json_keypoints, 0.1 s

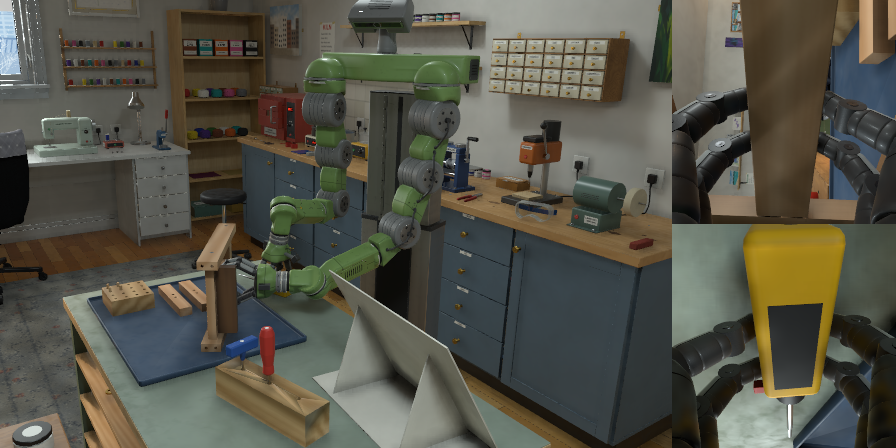R 329 -214 20, 3 -17 -98, 100 0 4, 34, tips 19 -21 143, 18 29 146, -18 29 146, -18 -21 143. L 586 -165 126, 60 -80 2, 1 -2 -100, 42, tips 18 30 143, 18 -28 144, -18 -28 145, -18 30 145. Base. Camera 1688 1002 747, -78 -56 -28, -58 81 2
{"right": {"points": [325.3, -193.7, 138.2, 302.3, -214.1, 19.1, 356.6, -214.3, 21.1], "thumb": [18.7, -21.3, 143.1], "index": [18.4, 29.1, 145.7], "middle": [-18.4, 29.3, 146.0], "ring": [-18.4, -21.0, 143.1]}, "left": {"points": [514.6, -69.1, 123.6, 586.9, -165.7, 95.0, 586.0, -164.7, 157.4], "thumb": [17.7, 29.9, 143.1], "index": [18.4, -28.5, 144.1], "middle": [-18.4, -28.4, 144.7], "ring": [-18.4, 30.0, 144.7]}, "base": [0.0, 0.0, 0.000]}

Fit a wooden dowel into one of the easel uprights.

{"right": {"points": [325.3, -194.3, 137.7, 308.1, -214.5, 18.7, 350.5, -214.8, 20.2], "thumb": [18.7, -22.3, 143.1], "index": [18.4, 29.1, 146.7], "middle": [-18.4, 29.3, 147.0], "ring": [-18.4, -21.0, 144.1]}, "left": {"points": [513.0, -68.7, 121.6, 585.5, -165.0, 100.5, 584.7, -164.3, 148.1], "thumb": [18.1, -17.2, 118.0], "index": [21.4, 31.3, 100.2], "middle": [-15.4, 31.6, 97.7], "ring": [-15.4, -32.0, 101.8]}}
